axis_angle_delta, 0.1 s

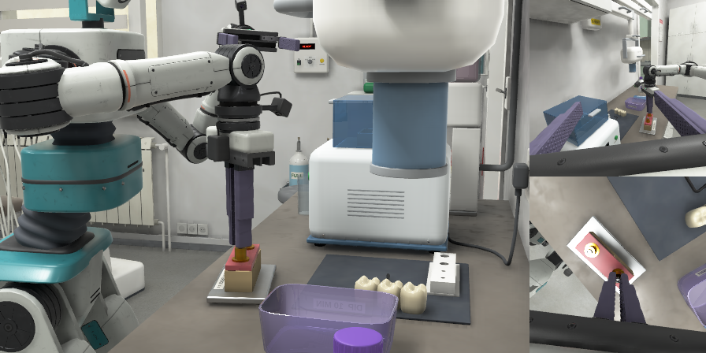R 393 -339 930, 0 0 -100, 58 -81 0, 8. L 395 175 1229, 35 -93 -7, -93 -35 7, 128. Base. Camera 512 -1358 1203, -8 98 -17, 100 8 -1

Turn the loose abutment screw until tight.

right position: -0.1 -0.1 0.0; rotation: 0.00 0.00 -1.00 26.0; gripper: 0.0
left position: 0.0 0.0 0.1
